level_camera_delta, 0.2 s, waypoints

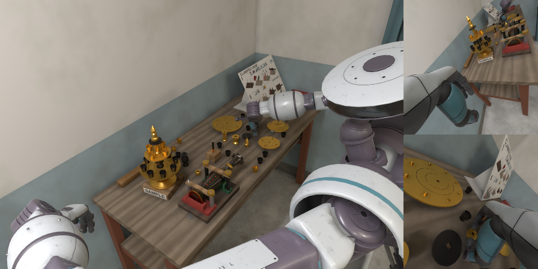R 260 978 1448, 17 99 1, 16 -4 99, 12, tips 24 35 133, 26 80 135, 9 55 81. L -442 781 602, 0 100 0, 1 0 -100, 43, tips 21 -26 153, 30 -89 155, 5 -90 155. Base. Camera 983, -4 56 83, 100 7 0

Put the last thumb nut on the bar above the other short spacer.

R478438469500500499488t500503498i501496498m500501498 L500500500t500500500i500499499m500500500 B500500499
